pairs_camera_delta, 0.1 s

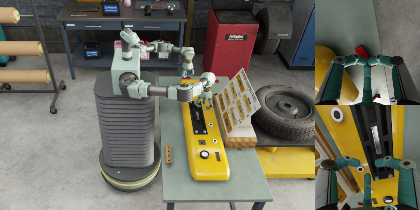R 321 10 1928, -2 76 65, -72 -46 52, 38, tips 0 -27 133, 23 14 133, -23 14 132. L 253 -247 2390, -2 76 65, -27 -63 73, 3, tips 0 9 133, 9 -4 133, -8 -5 132. Base. Camera 1382, 2 -76 -65

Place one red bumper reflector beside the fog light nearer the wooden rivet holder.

R: position x=+0 y=+0 z=+0 grip=+1 thumb thumb_x=+0 thumb_y=+0 thumb_z=+0 index index_x=+0 index_y=+0 index_z=+0 middle middle_x=+0 middle_y=+0 middle_z=+0 | L: position x=+1 y=+2 z=-3 rotation rx=-0.1 ry=+0.3 rz=+0.4 grip=+9 thumb thumb_x=+0 thumb_y=+8 thumb_z=-1 index index_x=+7 index_y=-5 index_z=-1 middle middle_x=-7 middle_y=-4 middle_z=+0
